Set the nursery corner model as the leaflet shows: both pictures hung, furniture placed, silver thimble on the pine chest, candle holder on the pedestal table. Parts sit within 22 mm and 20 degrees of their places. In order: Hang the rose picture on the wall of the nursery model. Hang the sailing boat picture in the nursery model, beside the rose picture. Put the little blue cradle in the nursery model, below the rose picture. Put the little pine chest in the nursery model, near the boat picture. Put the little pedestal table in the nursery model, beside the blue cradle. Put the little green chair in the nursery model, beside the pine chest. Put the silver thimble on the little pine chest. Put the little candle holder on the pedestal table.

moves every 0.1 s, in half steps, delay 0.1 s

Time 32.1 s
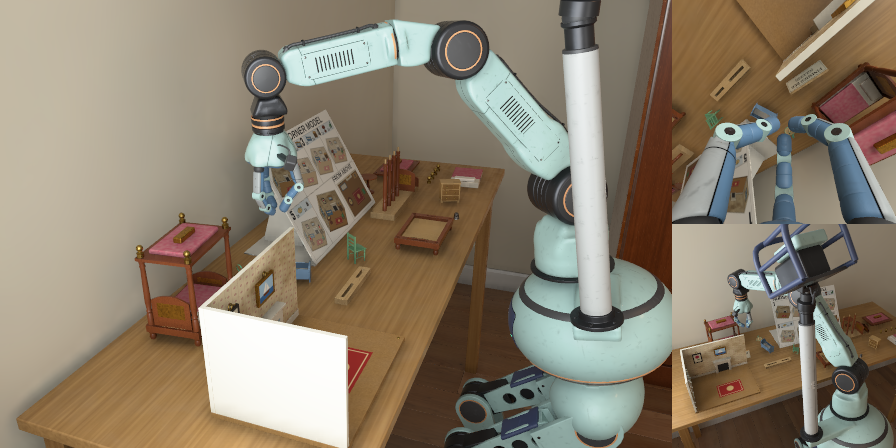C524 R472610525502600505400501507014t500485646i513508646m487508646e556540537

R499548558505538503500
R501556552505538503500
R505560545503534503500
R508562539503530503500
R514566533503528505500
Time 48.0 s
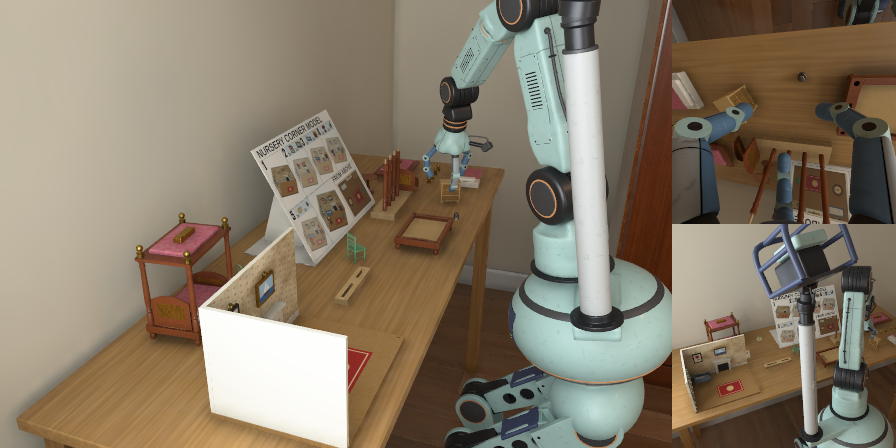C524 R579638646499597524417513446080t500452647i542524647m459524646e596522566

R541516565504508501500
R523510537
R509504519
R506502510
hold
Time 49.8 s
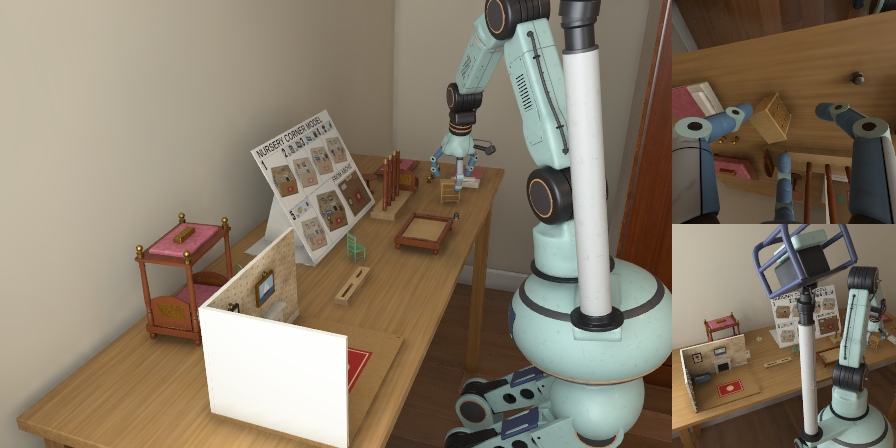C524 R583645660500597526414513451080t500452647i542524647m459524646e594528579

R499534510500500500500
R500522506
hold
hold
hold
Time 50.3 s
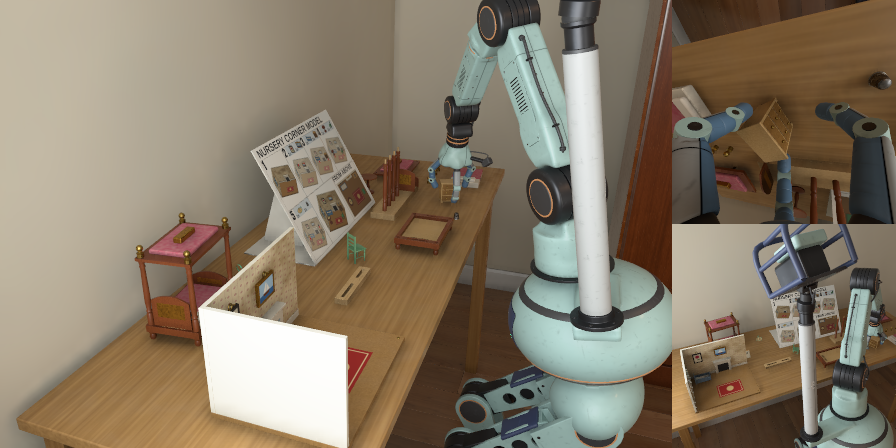C524 R583653662500597526414513451080t500452647i542524647m459524646e592531585

Rt500512500i490494500m510494500
hold
Rt500512500i490494500m510494500
Rt500502499i497498499m503498499
Rt500504498i495497498m506496498
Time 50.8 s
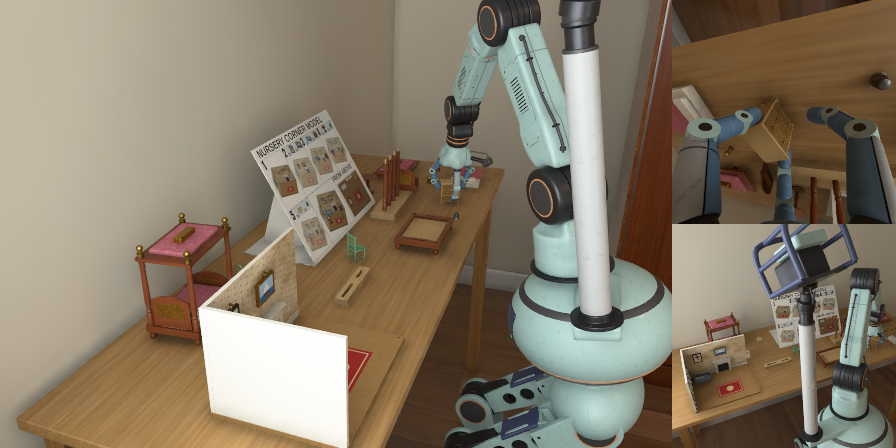C524 R583653662500597526414513451060t500462647i532519647m466520647e592531585

Rt500508498i492495497m510493497
Rt500509498i492495498
Rt500510498i493496498m510491497
Rt500510498i495497499m509489497
hold
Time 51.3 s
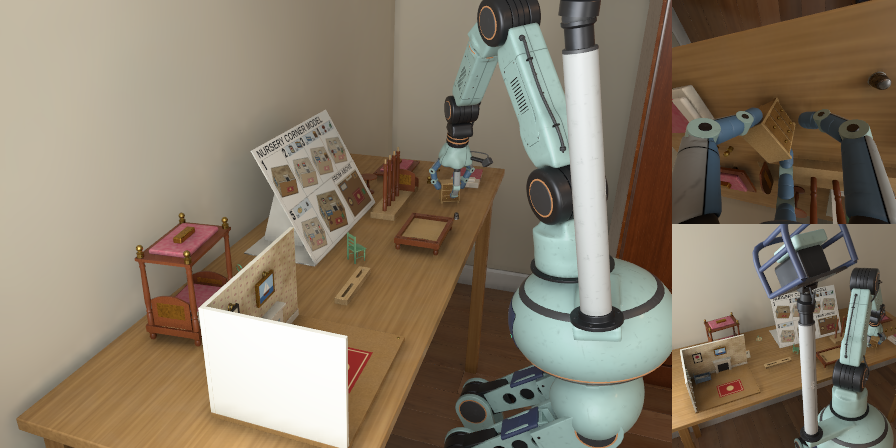C524 R583653662500597526414513451050t500464646i522513644m469521646e592531585

hold
R499492498
R496482493
R487472478m508488497
R476464458
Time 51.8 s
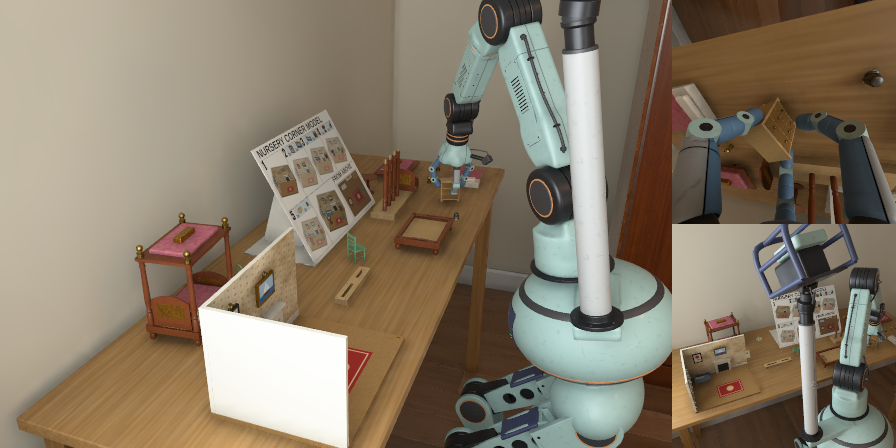C524 R581649660500597526414513451049t500464646i521512643m469521646e592529582

R463452436
R452442417m508487497
R446440407
R444440400498498499500
R444442398498490499500
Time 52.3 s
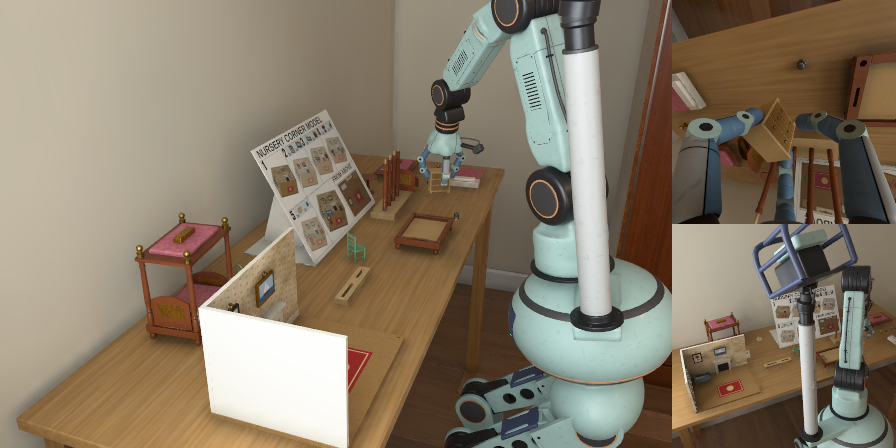C524 R568635638500597526414513451049t500464646i520512643m469521646e596521559

R444446398496482499500
R443450396496474501500
R443454396494468500500
R444458392494464500500m508487497
R444464392496460501500
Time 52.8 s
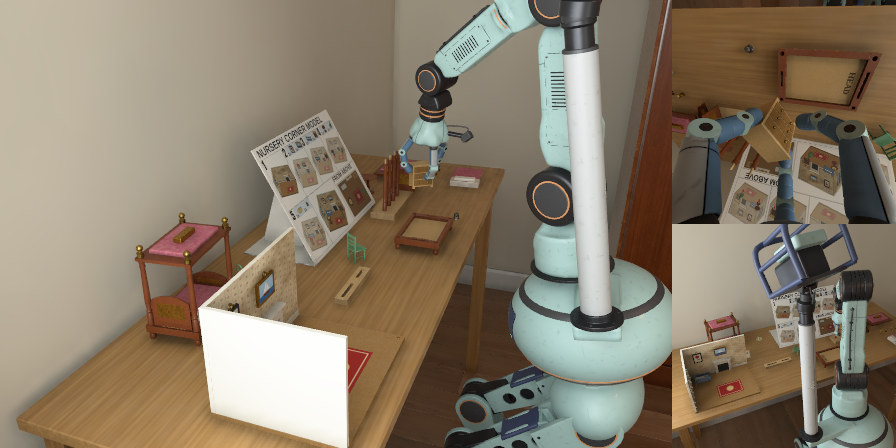C524 R555622613495597524426513434049t500464646i520512643m469521646e606517543

R441470387496458501500
R440474389496456501500
R441480387498454501500
R439486385497454503500
R440494383497454503500
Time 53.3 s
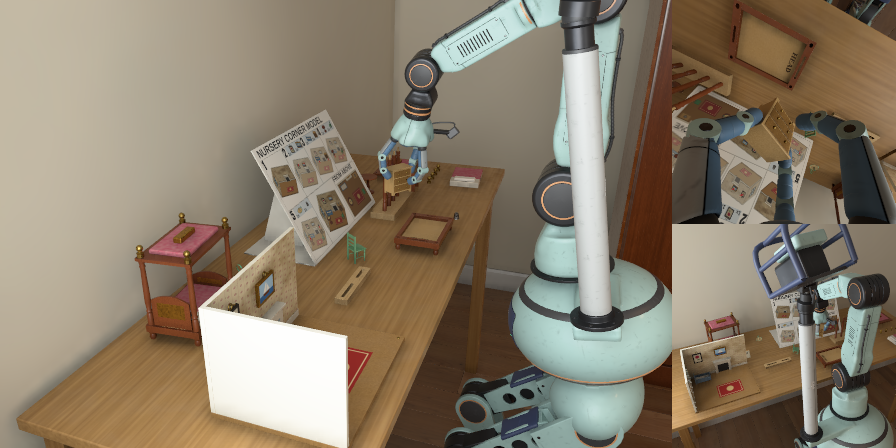C524 R538615580485597519461512409049t500464646i520512643m468520646e620517542

R440500383499454504500
R439508385501456504500
R439514385501460504500
R437522384501462504500
R438530389501466504500m508487497
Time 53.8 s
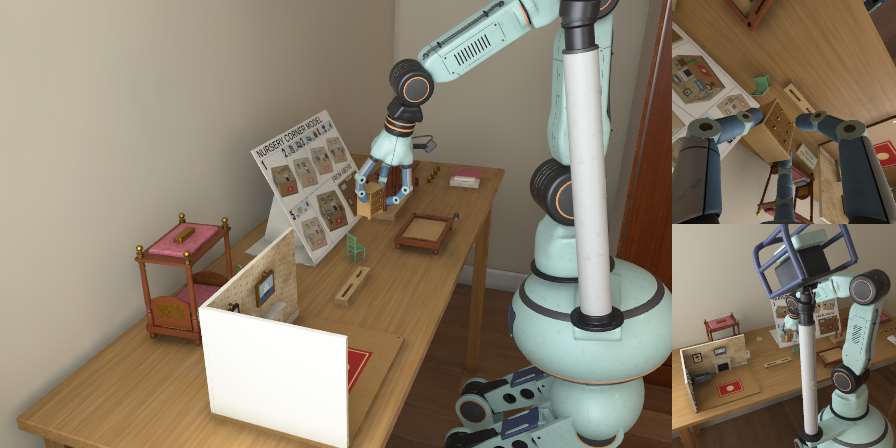C524 R523617552477596514494513401049t500464646i520512643m468520646e616517549

R440538389501472502500
R440544389499478502500
R442548392499488502500
R442552392
R441558394
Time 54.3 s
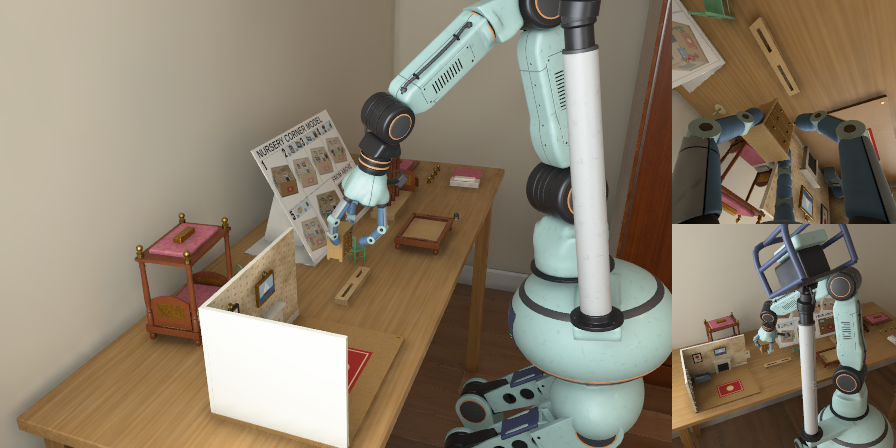C524 R506629520473596511512515402049t500464646i520512643m467520646e589521543

R442562398
R449558410
R458552425
R471538447
R483524469
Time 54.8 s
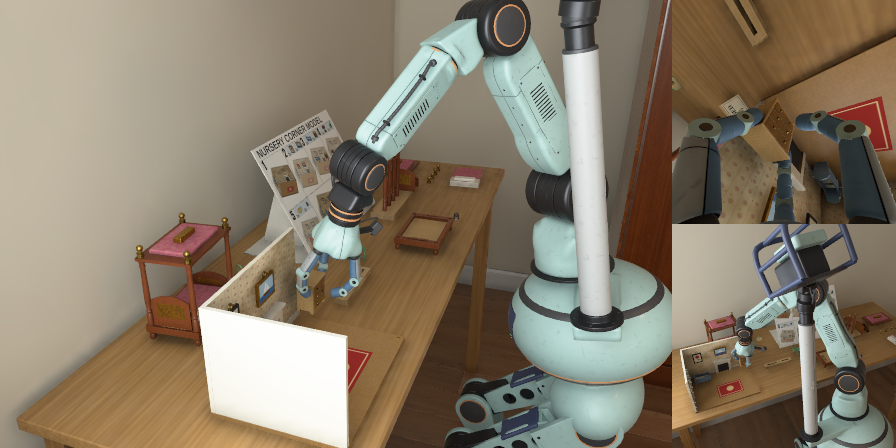C524 R494642498474596511512515402049t500464646i520512643m467520646e569531530

R491512485
R495506495
hold
hold
hold
R500500500
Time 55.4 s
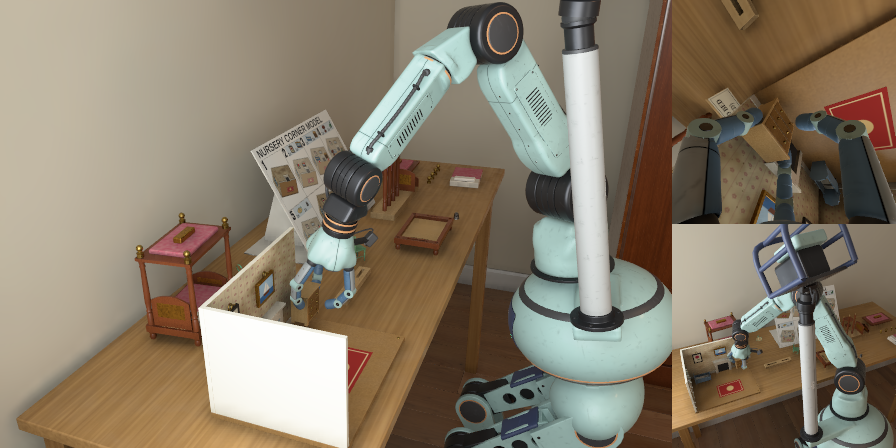C524 R492644496473596510512514402049t500464646i520512643m467520646e567532529

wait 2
R498506499
R498512501500498500500
R495522503
R493530504498498499500
R493526502
R495516503
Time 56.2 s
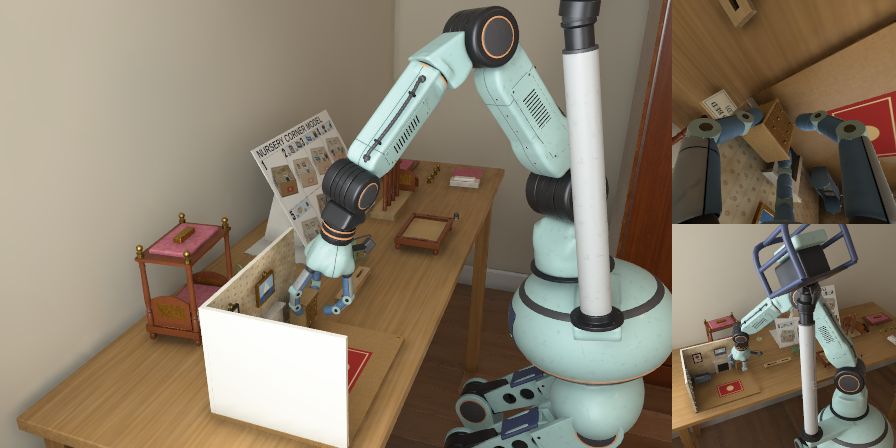C524 R491649497473596509514513402049t500464646i520512643m467520646e564535528

R498508501
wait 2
Rt500507498m507492498
Rt500502499m502497499
Rt500499500i501501500m499500500
Rt500497500i503502500m497501500
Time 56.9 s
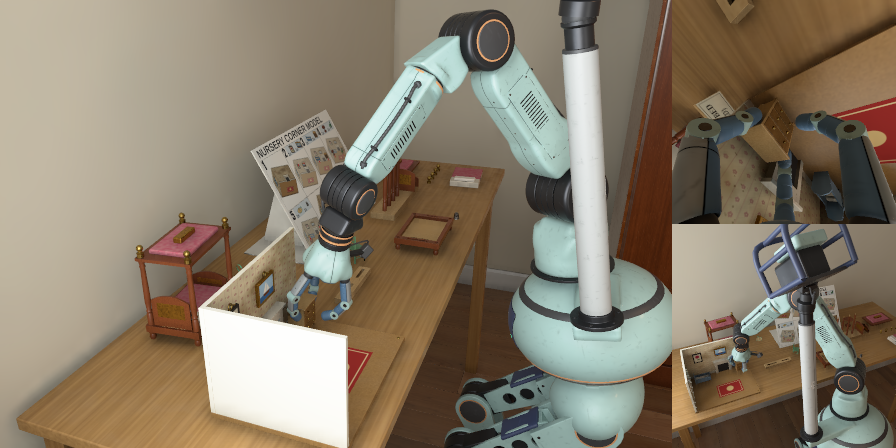C524 R491650497473596509514513402051t500462646i521512643m466520646e564535528

Rt500495500i505503500m496502500
Rt500492500i514508502m492504500
Rt500495500i514508503m495503500
Ri512507502m499500500
Ri506504501
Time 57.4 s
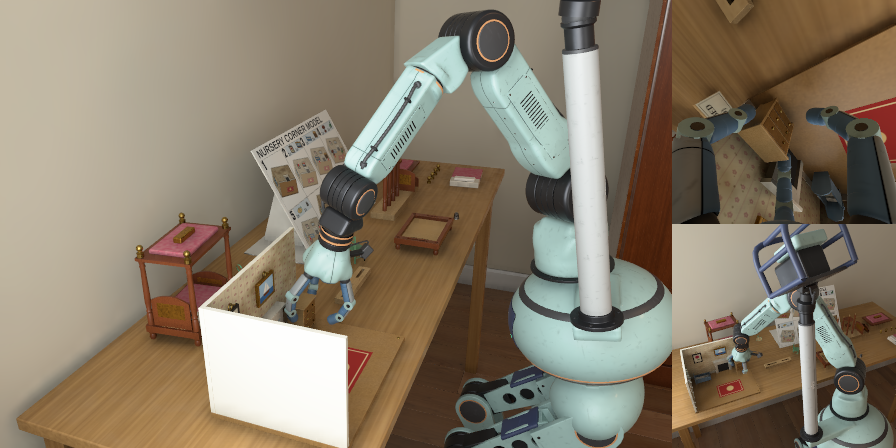C524 R491651497473596509514513402072t500455646i535520646m460524646e564535528

Ri503502501
hold
hold
R504488499
R509476496
R512464495
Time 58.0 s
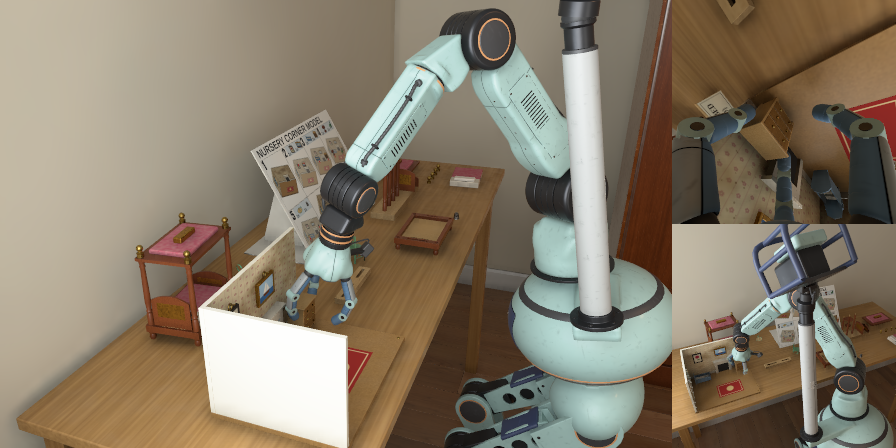C524 R491648497473596509514513402073t500455646i538522647m461522646e565534528

R513456499
R519444515t500504500i495497499m505497500
R525432538t500503500i498498500m503498500
R529430572t500504499i496497499m504497499
R530438599t500501500i501500500m499500500
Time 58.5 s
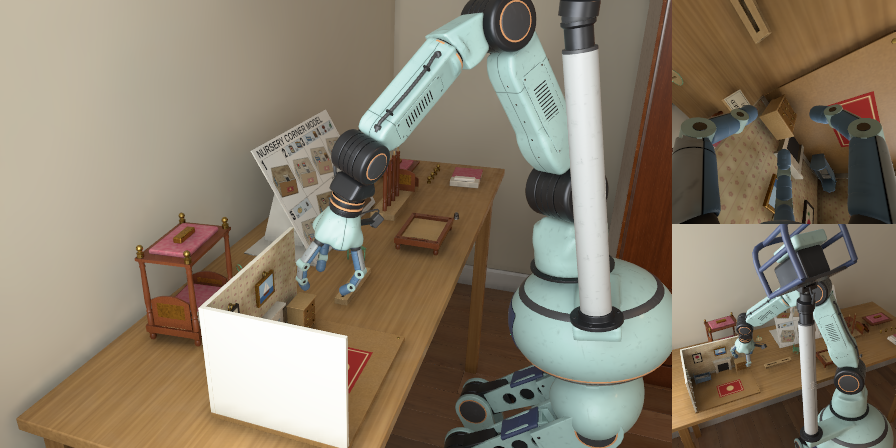C524 R496634502473596509514513402067t500458646i536521646m464521647e574528533

R528448613m499500500
R526454621
R526462623
R526466623
R525470625
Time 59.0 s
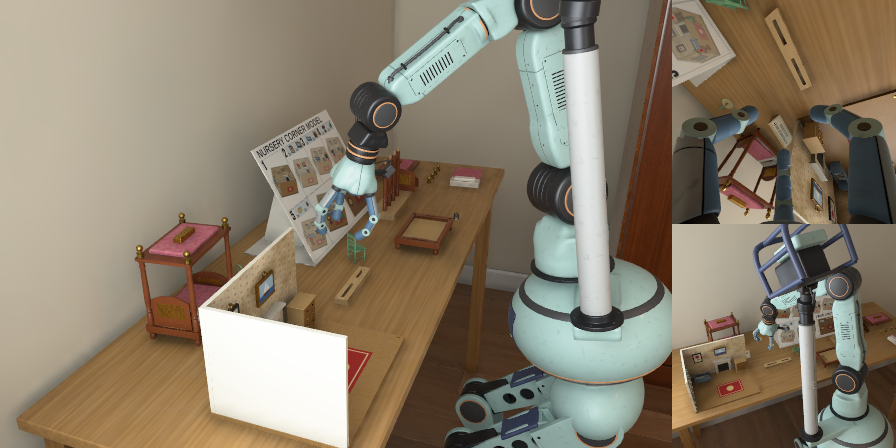C524 R505621537473596509514513402067t500459646i536521646m464520646e596519548

R525472625
R527474625
R528476627
R528478627499506498500
R528480629497512497500
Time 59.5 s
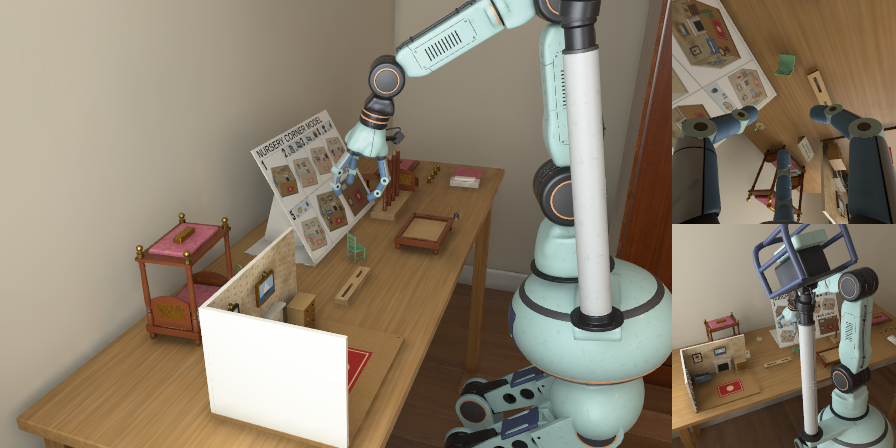C524 R512614570473596508513512402067t500459646i536521646m464520646e606517547

R528482629493520496500
R528484629489528493500
R526486629488534491500
R526488629488538491500
R526492631487540488500
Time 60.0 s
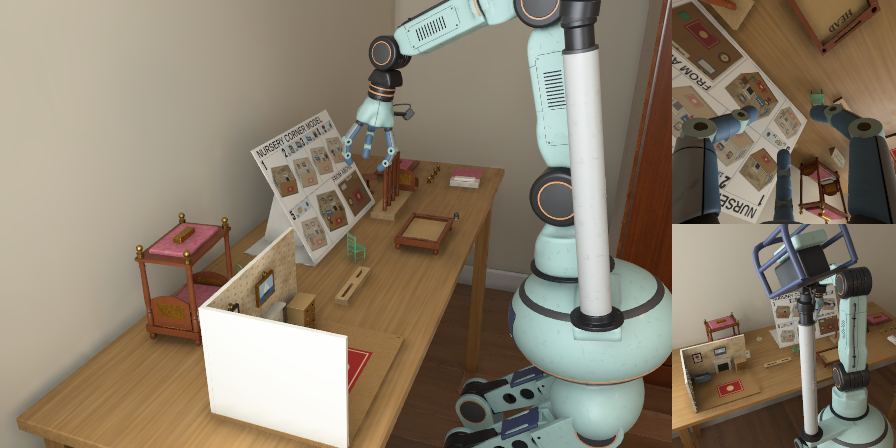C524 R520609604480598504488501401067t500459646i536521646m464520646e597519552

R525496633487540488500
R523502634489540487500
R521504632489540487500
R517510633491538487500
R511516629492532490500
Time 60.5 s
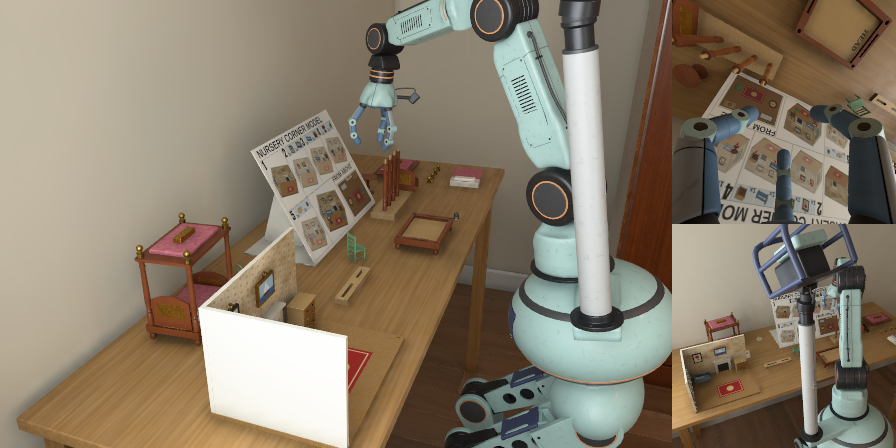C524 R526609636491600497456493411067t500459646i536521646m464520646e585526569

R508524628496524493500
R504532627498518493500
R500546624
R497560615
R494578602
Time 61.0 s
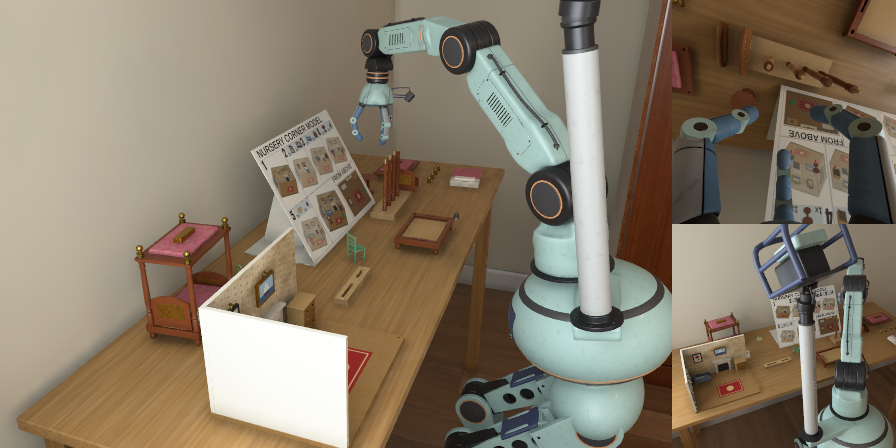C524 R528619673496600494441493420067t500459646i536521646m464520646e574553602

R490594584
R491598558
R493594533
R494566515
R497538505
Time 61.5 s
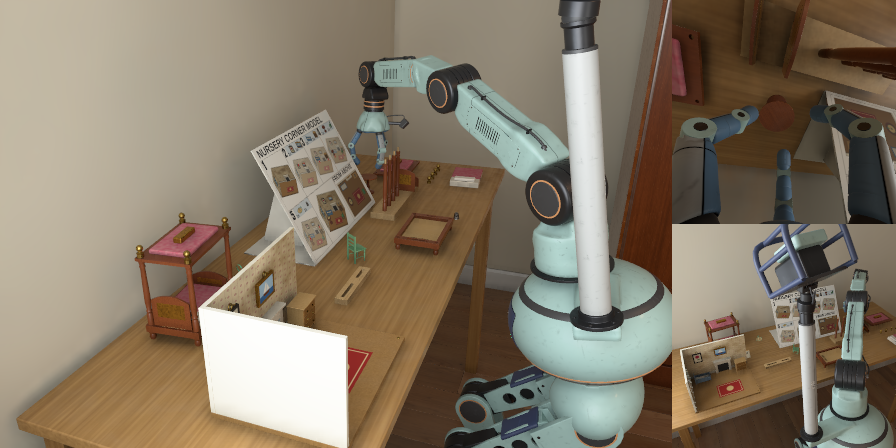C524 R527641687496600494441493420067t500459646i536521646m464520646e572573615

R498518499
R498510499
hold
R500502500
hold
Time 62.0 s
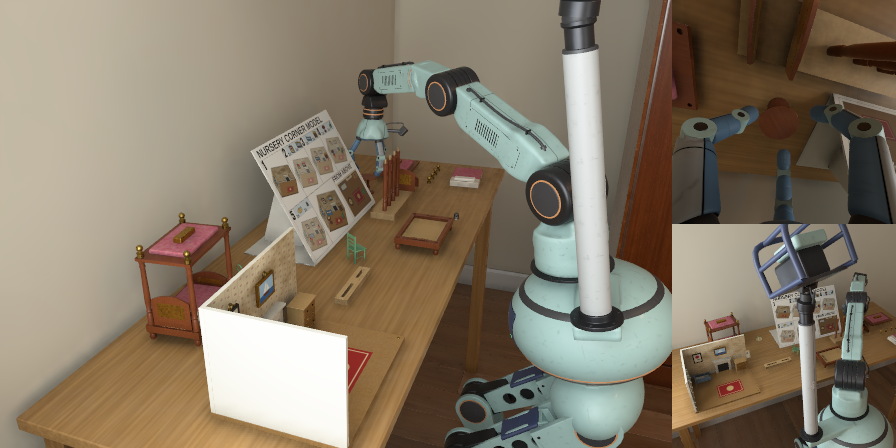C524 R526645687496600495441493420067t500459646i536521646m464520646e571575615

hold
hold
R497506503
R493514504
R490528506
R490540508
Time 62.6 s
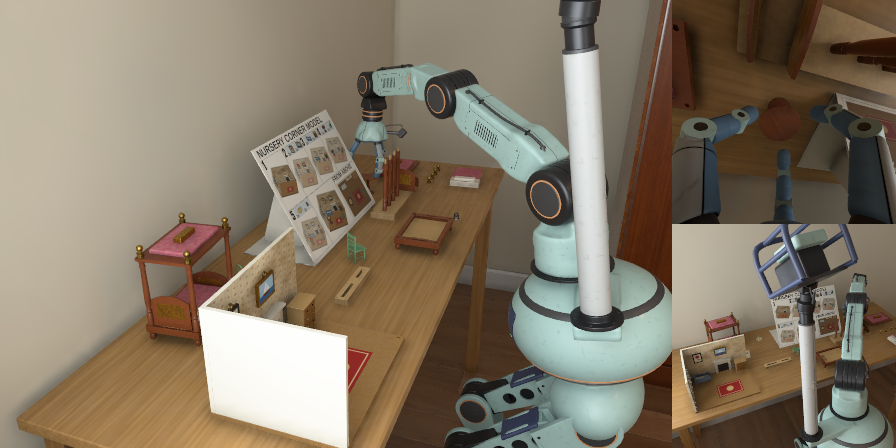C524 R525648688496600495441493420067t500459646i536521646m464520646e570578616

R495550505
R499548504
R500536500
R500522500
R500510500
